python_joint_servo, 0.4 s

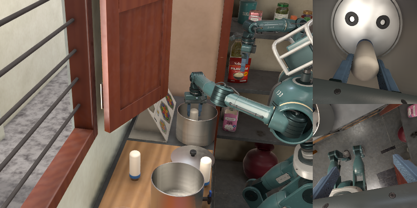R joints -7 131 37 115 -43 92 -137, 322 -264 356, 0 0 -100, 0 -100 0, 110. L joints 99 -7 -108 55 -72 80 -6, 524 -69 117, 0 -1 -100, 90 43 0, 45. Torso joints 334. Base. Camera 130 1647 1092, 29 -83 -47, -94 -35 3
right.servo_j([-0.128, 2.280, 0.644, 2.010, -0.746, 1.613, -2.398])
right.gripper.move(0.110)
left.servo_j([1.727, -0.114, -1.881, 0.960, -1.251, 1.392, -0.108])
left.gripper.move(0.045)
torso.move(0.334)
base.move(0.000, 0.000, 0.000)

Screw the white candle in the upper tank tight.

right.servo_j([-0.133, 2.282, 0.644, 2.005, -0.747, 1.612, -2.401])
left.servo_j([1.698, -0.122, -1.878, 0.940, -1.272, 1.390, -0.306])
left.gripper.move(0.035)
